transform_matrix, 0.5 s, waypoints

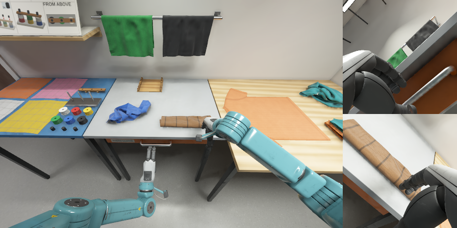R 515 -151 817, 1 0 -100, 100 -1 1, 96, tips 15 -10 124, 21 103 125, 4 104 125. L 513 92 682, 96 -1 -27, -27 0 -96, 33, tips 15 -23 124, 21 -71 125, 4 -71 125. Base. Head 0 45. Camera 180 0 1291, 71 0 -71, 0 -100 0
right matrix: 0.008 1.000 0.007 0.515 1.000 -0.008 0.002 -0.151 0.002 0.007 -1.000 0.817; gripper: 0.096; thumb: 0.015 -0.010 0.124; index: 0.021 0.103 0.125; middle: 0.004 0.104 0.125
left matrix: -0.010 -0.275 0.961 0.513 -1.000 0.002 -0.010 0.092 0.001 -0.961 -0.275 0.682; gripper: 0.033; thumb: 0.015 -0.023 0.124; index: 0.021 -0.071 0.125; middle: 0.004 -0.071 0.125
base: 0.000 0.000 0.000
head: 0.001 0.785

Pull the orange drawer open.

right thumb: 0.015 -0.011 0.124; index: 0.021 0.104 0.125; middle: 0.004 0.105 0.126
left matrix: -0.010 -0.275 0.961 0.559 -1.000 0.002 -0.010 0.087 0.001 -0.961 -0.275 0.681; gripper: 0.032; thumb: 0.015 -0.024 0.124; index: 0.021 -0.071 0.126; middle: 0.004 -0.070 0.125
head: 0.003 0.784
